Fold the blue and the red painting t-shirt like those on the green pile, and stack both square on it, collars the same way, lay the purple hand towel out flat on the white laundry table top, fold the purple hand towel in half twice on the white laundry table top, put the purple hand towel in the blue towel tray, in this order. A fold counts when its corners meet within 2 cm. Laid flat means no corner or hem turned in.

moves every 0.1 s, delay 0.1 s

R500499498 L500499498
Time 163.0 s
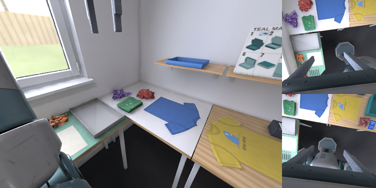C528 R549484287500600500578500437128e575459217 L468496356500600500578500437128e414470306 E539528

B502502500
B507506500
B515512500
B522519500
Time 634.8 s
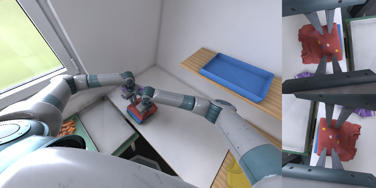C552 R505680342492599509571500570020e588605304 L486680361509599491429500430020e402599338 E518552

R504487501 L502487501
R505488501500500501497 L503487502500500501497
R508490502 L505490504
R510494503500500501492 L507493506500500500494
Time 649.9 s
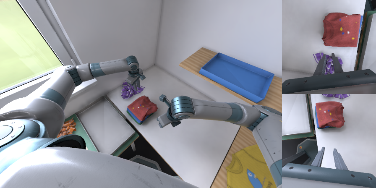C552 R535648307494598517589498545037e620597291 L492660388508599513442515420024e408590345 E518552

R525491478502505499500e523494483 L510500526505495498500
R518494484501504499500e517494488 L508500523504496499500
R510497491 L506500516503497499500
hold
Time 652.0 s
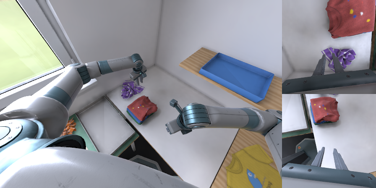C552 R543646300496598519592496539037e628595285 L497664405506598520425518436027e419589349 E518552

L503512515503520506500
L502514515503521506500
L502516515503522506500
L503517516503523507500
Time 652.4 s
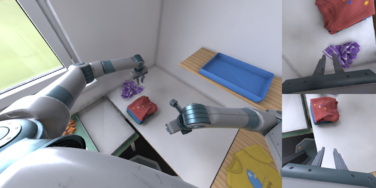C552 R543646300496598519592496539037e628595285 L498669411505598521411514456027e423589350 E518552

L502518515503524507500
L503518515503524507500
L501519515503523506500
L502520514503522505500
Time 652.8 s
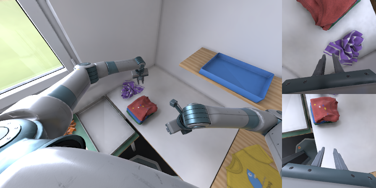C552 R543646300496598519592496539037e628595285 L498675416503597523402507483027e429590351 E518552

L502521513503522504500e516504500
L502521512503521503500
L503521511503520501500
L502521509502518501500
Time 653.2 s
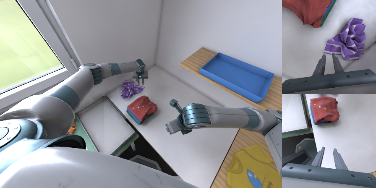C552 R543646300496598519592496539037e628595285 L499683421504597525400502509027e434591351 E518552

L502521507502517501500
L502520506502515501500
L501519505502513500500
L500516505502511500500
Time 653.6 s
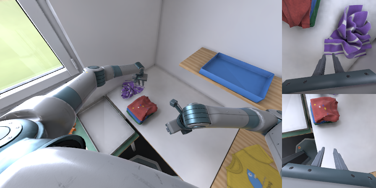C552 R543646300496598519592496539037e628595285 L500690424508596525404501528027e438594350 E518552

L501514504501510500500
L501512503501509501500
L500511503501507501500
L500509502501506500500
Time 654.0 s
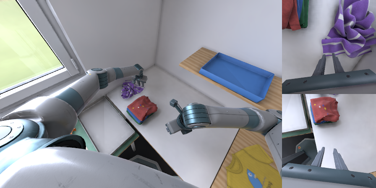C552 R543646300496598519592496539037e628595285 L500695426511596525408500539027e441597349 E518552

L501506501501504500500
L500502499
hold
hold
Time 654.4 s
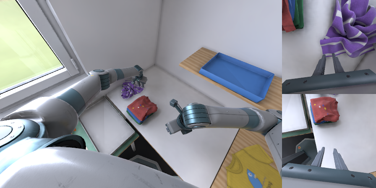C552 R543646300496598519592496539037e628595285 L500698427512596525410500543027e443599348 E518552

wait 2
L500502499
L500506500
L501509500
L501510499500500499500
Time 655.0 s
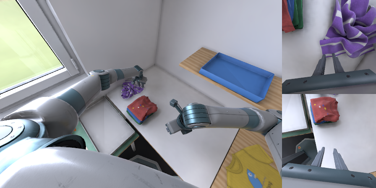C552 R543646300496598519592496539037e628595285 L500699427511596525410500543027e444599348 E518552

L501507499
hold
hold
hold
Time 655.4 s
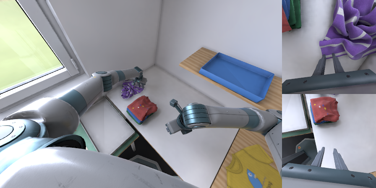C552 R543646300496598519592496539037e628595285 L501702427512596525410500543027e446601347 E518552

hold
R500499499 L499500498
L499501498
hold
L499502498500500500495
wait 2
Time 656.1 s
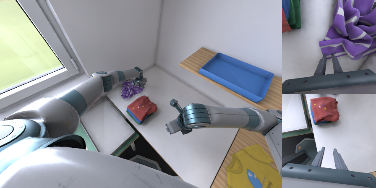C552 R543645301496598519592496539037e628595285 L501702427512596525410501543023e447601347 E518552

L499502498500500500497
hold
hold
L499502498500500501497
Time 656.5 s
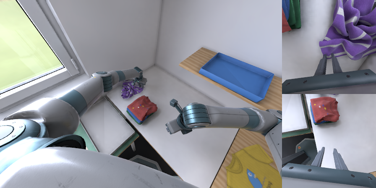C552 R543645301496598519592496539037e628595285 L501702427513596525410501543020e447601347 E518552

hold
L499502499500500500497
hold
L499502498500500500496
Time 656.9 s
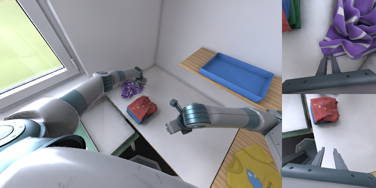C552 R543645301496598519592496539037e628595285 L501702427512596525410500543015e447601347 E518552

hold
L499501498500500501497
L499502498
L499502498499500500497
